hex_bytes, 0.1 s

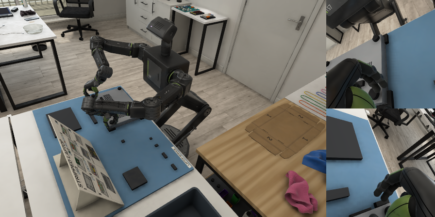R -393 876 1139, 0 100 1, -98 -1 17, 30, tips 15 25 124, 24 70 125, 6 69 125, -10 40 66, -21 39 60. L -227 872 896, 0 100 1, -59 1 -81, 31, tips 15 -24 124, 24 -70 126, 6 -70 125, -10 -40 66, -21 -39 60. Base. Camera 954, 5 64 77, 100 -7 0

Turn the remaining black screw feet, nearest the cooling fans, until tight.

7F77FB7FB800800800B028008008008008008008008008008008008008008008008017F57FA800800800AE7800800800800800800800800800800800800800800800800800800
